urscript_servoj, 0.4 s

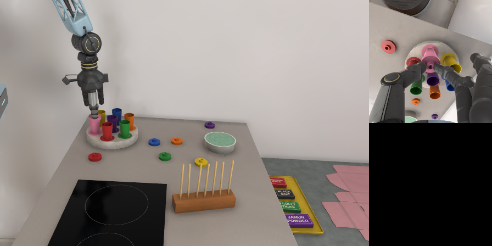R joints -36 24 -4 132 4 20 -61, 472 262 131, 6 3 -100, 1 100 3, 14, tips 0 -21 176, 30 95 176, 0 17 178, -30 97 176. Torso joints 661. Camera 452 -1009 687, 27 86 -43, 96 -27 7
servoj([-0.6366, 0.4159, -0.0756, 2.3075, 0.0779, 0.3504, -1.0639])
rq_move(231)
set_thumb([0.000, -0.021, 0.176])
set_index([0.030, 0.095, 0.176])
set_middle([0.000, 0.017, 0.178])
set_ring([-0.030, 0.097, 0.176])
set_torso([0.661])

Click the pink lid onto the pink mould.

servoj([-0.6359, 0.4394, -0.0723, 2.3090, 0.0769, 0.3249, -1.0625])
rq_move(254)
set_thumb([0.000, -0.013, 0.173])
set_middle([0.000, 0.006, 0.174])
